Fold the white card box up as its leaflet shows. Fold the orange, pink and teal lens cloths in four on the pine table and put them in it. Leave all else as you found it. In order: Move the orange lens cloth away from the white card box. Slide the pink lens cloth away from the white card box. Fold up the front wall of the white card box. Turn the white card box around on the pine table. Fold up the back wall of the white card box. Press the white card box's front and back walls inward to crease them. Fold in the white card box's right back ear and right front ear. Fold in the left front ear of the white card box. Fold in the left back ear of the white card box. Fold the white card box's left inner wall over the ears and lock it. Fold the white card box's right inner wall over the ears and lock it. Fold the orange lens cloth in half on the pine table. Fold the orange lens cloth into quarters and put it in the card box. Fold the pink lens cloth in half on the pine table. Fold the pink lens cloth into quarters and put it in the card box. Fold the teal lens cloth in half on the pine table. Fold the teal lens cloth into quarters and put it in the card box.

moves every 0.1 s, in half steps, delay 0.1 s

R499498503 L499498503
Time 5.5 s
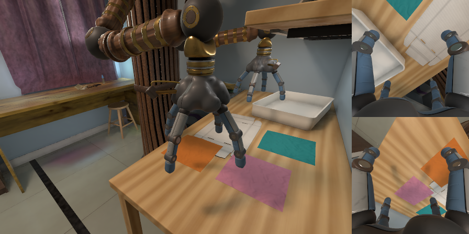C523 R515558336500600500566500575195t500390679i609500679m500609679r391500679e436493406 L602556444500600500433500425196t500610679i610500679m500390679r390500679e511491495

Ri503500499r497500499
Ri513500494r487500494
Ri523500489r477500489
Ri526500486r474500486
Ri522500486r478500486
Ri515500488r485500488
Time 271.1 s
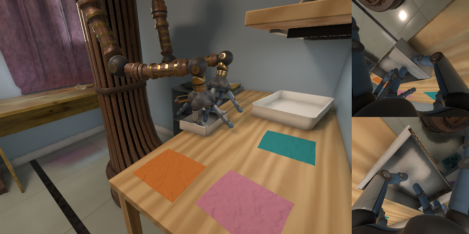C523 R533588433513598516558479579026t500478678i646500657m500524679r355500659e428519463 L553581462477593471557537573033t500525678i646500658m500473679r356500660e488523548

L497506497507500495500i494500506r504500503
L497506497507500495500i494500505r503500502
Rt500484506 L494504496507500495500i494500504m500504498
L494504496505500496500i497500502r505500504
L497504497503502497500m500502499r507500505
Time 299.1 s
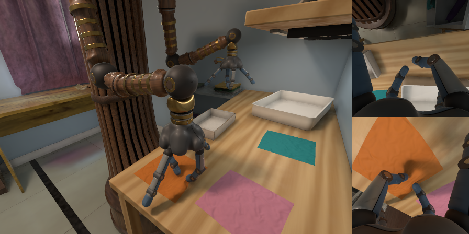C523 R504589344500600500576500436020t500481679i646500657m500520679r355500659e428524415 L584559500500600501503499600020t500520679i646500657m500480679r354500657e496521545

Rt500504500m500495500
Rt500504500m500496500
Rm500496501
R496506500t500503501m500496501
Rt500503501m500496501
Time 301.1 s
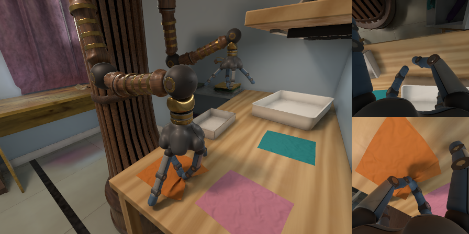C523 R504589344500600500576499436000t500492679i623500674m500506679r374500673e428524415 L584559500500600501503499600020t500520679i646500657m500480679r354500657e496521545

Ri494500503
hold
hold
hold
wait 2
R496494500
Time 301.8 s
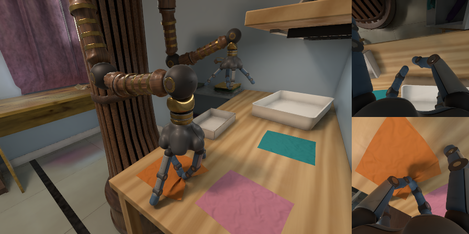C523 R504589344500600499576499436000t500492679i615500677m500506679r377500675e428524415 L584559500500600501503499600020t500520679i646500657m500480679r354500657e496521545

R496488500
R494482501
R494478502
R494476502
R493476503
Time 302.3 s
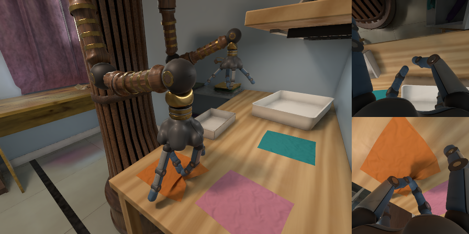C523 R503584344500600500576499436000t500493679i615500677m500506679r377500675e427524415 L584558500500600501503499600020t500520679i646500657m500480679r354500657e496521545

R491476504
R492476506
R492482506
R492486506t500510494i496500501m500485490r496500497
R493492503t500503498i493500502m500495497r498500498
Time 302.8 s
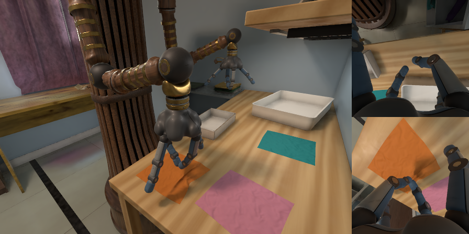C523 R502579345500600500576499436000t500493679i615500677m500506679r378500675e426524416 L584559500500600501503499600020t500520679i646500657m500480679r354500657e496521545

R496496502t500502498i503500498m500496497r492500495
Ri512500495m500497497r488500492
Ri516500493r486500491
Rt500502499m500497498r489500493
Rt500488505i503500499m500512505r496500497
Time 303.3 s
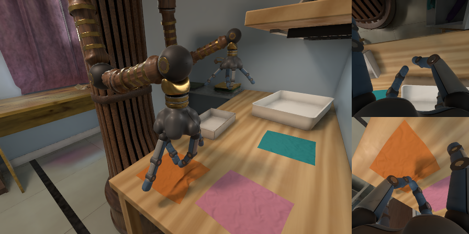C523 R501579345500600500576500436000t500492678i625500672m500508678r369500669e426524416 L584559500500600501503499600020t500520679i646500657m500480679r354500657e496521545

Rt500455511i494500503m500544511r508500504
Rt500420507i487500506m500583507r517500508
Rt500422498i485500506m500581499
Rt500445491m500564490
Rt500473492m500533490r506500501
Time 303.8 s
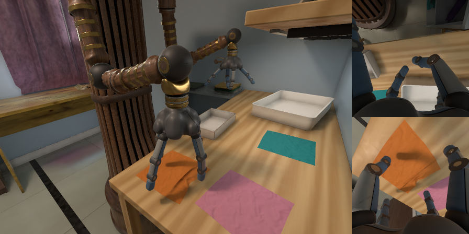C523 R501579345500600500576500436173t500403684i612500678m500595685r386500678e426524416 L584559500500600501503499600020t500520679i646500657m500480679r354500657e496521545

Rt500486495
Rt500493497
hold
Rt500499499 Lt500501500
Rt500502500 Lt500513504i495500504m500487504r505500504
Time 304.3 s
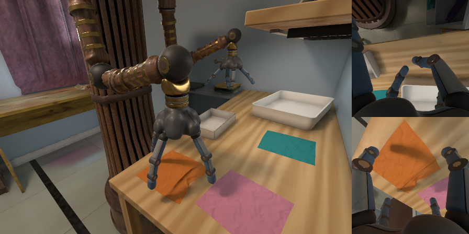C523 R501579345500600500576500436195t500389678i610500679m500610679r390500679e426524416 L584559500500600501503499600021t500520679i646500657m500480679r354500657e496521545

Lt500542509i484500512m500458509r516500512
Lt500567505i472500518m500429505r528500518
Lt500563499i470500517m500428497r530500517
Lt500549492i478500511m500447491r522500511
Lt500527492m500473492
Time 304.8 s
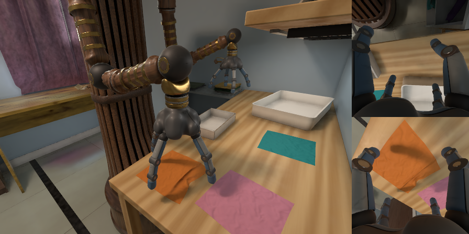C523 R501579345500600500576500436195t500391679i610500679m500610679r390500679e426524416 L584559500500600501503499600176t500597684i614500677m500401683r386500677e496521545

hold
hold
hold
R495498498500498500500t500503500i497500500m500497500r503500500 L490498487t500493500i497500500m500503500r503500500
R492498497500494500500t500509500i491500500m500491500r509500500 L482498473t500486500i491500500m500509500r509500500
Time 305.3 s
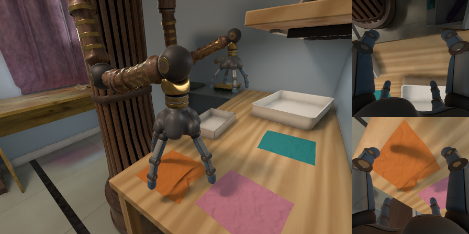C523 R501579345500600500577500436195t500391679i609500679m500609679r391500679e426524416 L583559499500600501503499600196t500608679i609500679m500391679r391500679e496521545

R491496495500494500500t500512500i488500500m500488500r512500500 L478498464i488500500m500512500r512500500
R491496493500494500500t500510500i488500500m500489499r512500500 L476498460t500492500i489500500m500511500r511500500
R491496493500492500500t500507500i489500500m500490499r512500500 L475500456500498500500t500495500i489500500m500511500r511500500
R491496493500492500500t500505500i489500500m500489500r512500500 L474500455t500496500i489500500m500511500r511500500
R489496494500492500500t500505500i489500500m500488500r512500500 L473500453t500495500i489500500m500512500r511500500
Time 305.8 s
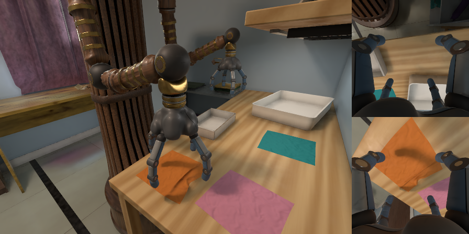C523 R499578344500600500581500442166t500406679i591500679m500592679r410500679e425524415 L577559488501600501502499600164t500593679i591500679m500409679r409500679e496522544

R489496494500490500500t500506500i489500500m500488500r512500500 L470500450498500501500t500494500i489500500m500512500r511500500
R488498492500490500500t500507500i488500500m500488500r512500500 L468500446t500493500i489500500m500512500r511500500
R488498492500490500500t500508500i488500500m500488500r512500500 L469500444t500492500i489500500m500512500r511500500
R486496493500490500500t500509500i488500500m500488500r512500500 L468502442500498500500t500492500i489500500m500512500r512500500
R486496493500488500500t500509500i488500500m500488500r512500500 L466502443t500491500i489500500m500512500r512500500
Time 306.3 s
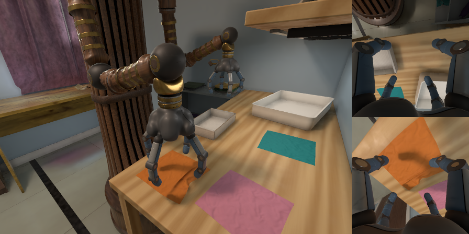C523 R496577342500600500586500450136t500418679i574500679m500573679r428500679e425524415 L569559473501600501501499600135t500582679i575500679m500427679r425500679e496523539

R487496490500488500500t500509500i488500500m500488500r512500500 L466502441t500491500i488500500m500512500r512500500
R487496490500488500500t500509500i488500500m500488500r512500500 L464502437498500501500t500491500i488500500m500512500r512500500
R485498491500488500500t500510500i495500500m500495500r505500500 L463504435498498501500t500491500i488500500m500505500r511500500
R485498491500488500500t500511500i495500500m500495500r505500500 L463504435t500489500i495500500m500505500r505500500
R485496491500488500500t500512500i496500500m500496500r503500500 L464504433t500488500i495500500m500503500r504500500
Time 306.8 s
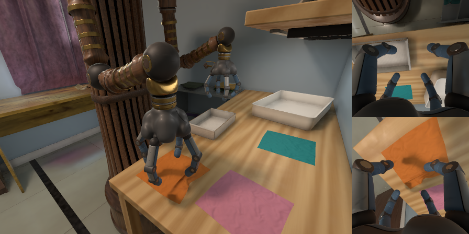C523 R493577339500600500592500460108t500433679i560500679m500560679r441500679e424524415 L560560456500600501499499600108t500567679i559500679m500440679r442500679e497524532

R485496491500488500500t500503500i498500500m500499500r502500500 L464504433498500501500t500493500i499500500m500501500r501500500
R485498491500488500500t500503500i492500499m500492499r508500499 L462504432t500494499i486500497m500513497r513500497
R487498490500488500500t500502500i498500500m500498500r501500500 L463504433498498501500t500498500i499500500m500501500r501500500
R485498491500488500500t500505500m500499500 L464504431t500495499i495500499m500506499r505500499
R485498491500486500500t500503500i498500500m500499500r501500500 L464506431t500498500i505500501m500495501r495500501
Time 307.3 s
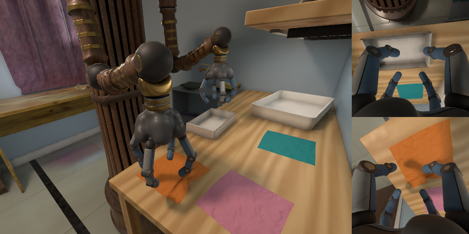C523 R489576336500600500596500471095t500441679i555500679m500555679r445500679e423524415 L550562437500600500498500600091t500558678i553500678m500447678r447500678e497525520

R485500491500486500500t500503500i501500500m500501500r498500500 L462506432500498500500
R485498491498488501500 L461504430t500500501
R485498491498488501500i502500500r498500500 L462506427498498501500i502500500
R485498491500488500500 L461506425
R485500491500486500500 L460506423
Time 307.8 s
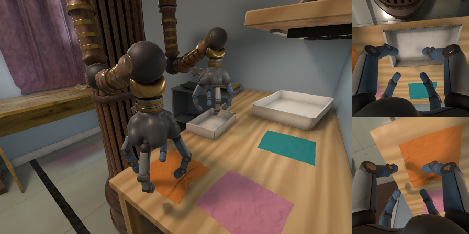C523 R485576333500600500599500484093t500443679i556500679m500556679r444500679e423524415 L539564417500600501497499600093t500556679i556500679m500444679r444500679e496525506

R485498491500486500500 L462508423499498498500
R484500489500488500500 L463510424
R484502489500488500500 L462510427498498501500e485490441
R483504490500488500500 L464510431498498501500
R483504490500488500500 L465512434498498501500
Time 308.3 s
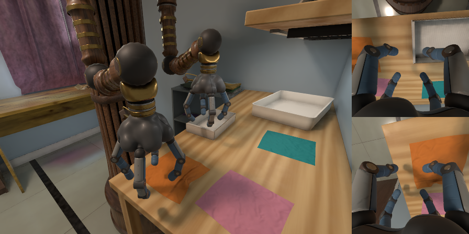C523 R481577330500600501600500496093t500443679i556500679m500556679r444500679e422524414 L528567396500600501495499600093t500556679i556500679m500444679r444500679e493522490

R485506491500490500500 L470514441
R488506492498490501500 L473514446497498499500
R489506496498490501500 L476514454
R493508499500490500500 L478516459497498499500
R496510502500492500500 L479518467
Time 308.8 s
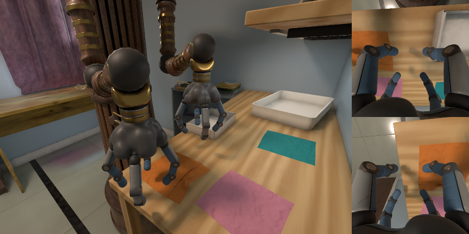C523 R478580327500600501600500506093t500443679i556500679m500556679r444500679e422524414 L521572381500600501493499600093t500556679i556500679m500444679r444500679e490519479

R499512503 L482520473498498501500
R499516503 L486528478
R501520502 L488536481
R501522502 L489542485
R499522503 L491544489
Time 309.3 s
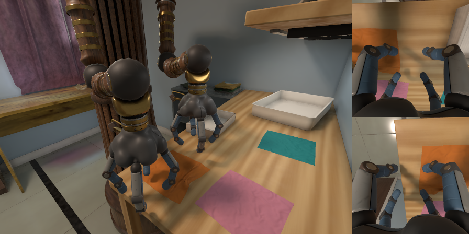C523 R478585327500600501600500508093t500443679i556500679m500556679r444500679e421524414 L517581374500600501492499600093t500556679i556500679m500444679r444500679e489518474

R499520503 L492542492
R499518503 L493536494
L497520497
hold
R501498502
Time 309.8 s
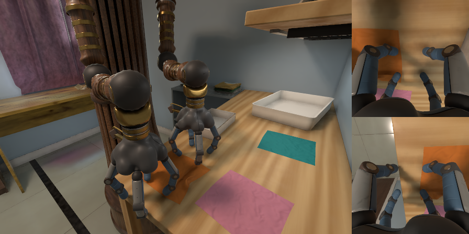C523 R478589327500600500600500508093t500443679i556500679m500556679r444500679e421524414 L516589372500600500492500600093t500556679i556500679m500444679r444500679e489517473

hold
hold
L499498503
R502498504 L500498504
L501498506
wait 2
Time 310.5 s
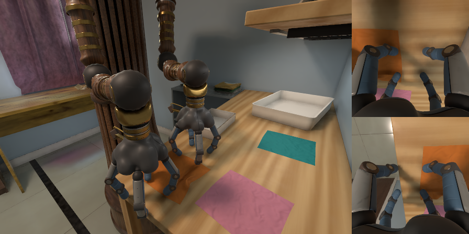C523 R478589327500600500600500508093t500443679i556500679m500556679r444500679e421524414 L516589373500600500492500600093t500556679i556500679m500444679r444500679e489517474

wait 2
R500500504498500501500 L501502502502500499500
R500504504 L499504503
R499506503496500502500 L499504503501500497500
Rm501501500 L499506503
Rm501501501
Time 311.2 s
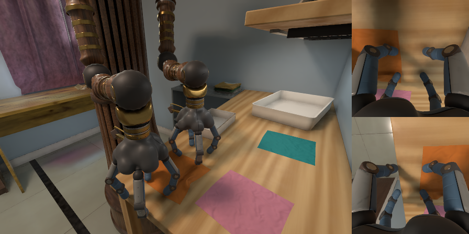C523 R478589328499600499600501508093t500443679i556500678m500556678r444500679e420524415 L516589373501600501492500600093t500556679i556500678m500444678r444500679e489517473

R501504502m501501501
Lm501499501
Rm501502501 Li501499501
Ri500501501
hold
Rm500503501 L500504504504500498500m501498501
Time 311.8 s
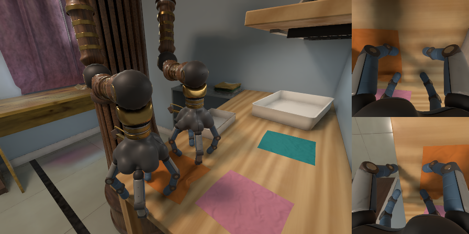C523 R478589327499600499600501508092t500443679i556499679m500555679r444500679e421524415 L516589372501600500492500600092t500556679i556501679m500445678r444500679e489517473

Ri501502501 Li501498501
hold
Lm501498501
R500504504t500505500i495501500m500496500r505500500 Lt500494500i495499500m501504501r505500500
R501504506i495500500m500495500 L498506501m500505500
R503504507t500505500i495500500r505500500 L497506499t500494500i495500500
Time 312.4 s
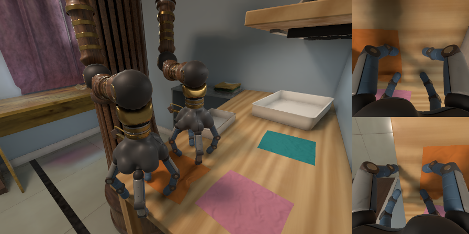C523 R478589328499600499600501508087t500447679i554500679m500553679r447500679e421525415 L516589372501600501492499600086t500552679i553500679m499446679r447500679e489517473

R503504507t500505500i495500500m500495500r505500500 L496504502t500494500i495500500m501505500r505500500
R503504507t500505500i495501500m500495500r505500500 L496504502t500495500i495499500m501504500r505500500
Rt500505500r505500500 L497504499t500495500i495499500m501504500
R501504508t500505500i496501500m501496500r505500500 L497504499t500495500i495499500m501504500r505500500
R503504507t500505500i496501501m501496501r505500500 L498504501t500495500i496499500m501504501r504500500
